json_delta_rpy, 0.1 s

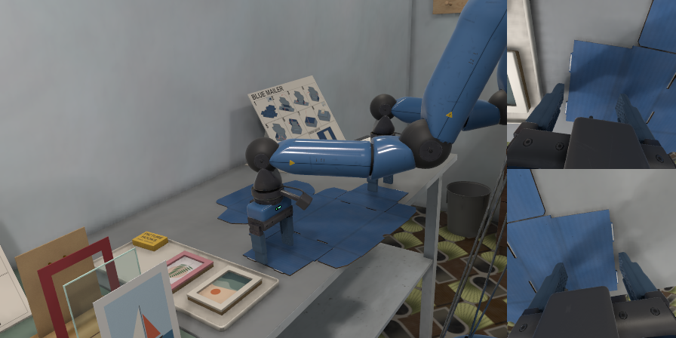R 403 -51 29, 0 5 -100, -16 -98 -5, 79. L 479 413 29, -2 -5 -100, -16 -99 6, 79. Base. Camera -24 1159 535, 56 -76 -33, -82 -57 -8

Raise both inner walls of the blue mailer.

{"right": {"position": {"x": 0.1, "y": 0.1, "z": -2.5}}, "left": {"position": {"x": -0.4, "y": -0.3, "z": -2.5}}}
